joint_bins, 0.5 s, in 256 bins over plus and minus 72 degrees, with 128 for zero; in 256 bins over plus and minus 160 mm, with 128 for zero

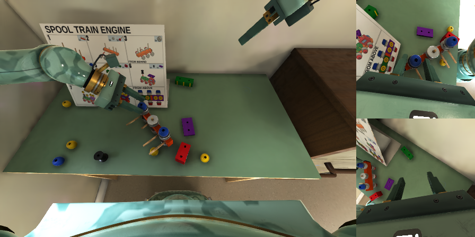R joints 110 52 -67 102 -117 102 -26, 593 -212 274, 35 36 -87, 71 -71 -1, 58. L joints 122 59 -116 122 -73 48 -58, 467 130 115, 1 -66 -75, -100 -1 0, 42. Torso joints 171. Base. Camera 214 -1 446, 51 -1 -86, -1 -100 0

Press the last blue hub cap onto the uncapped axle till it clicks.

128 128 128 128 128 128 128 135 143 129 134 128 135 143 129 98 128 128 128 128
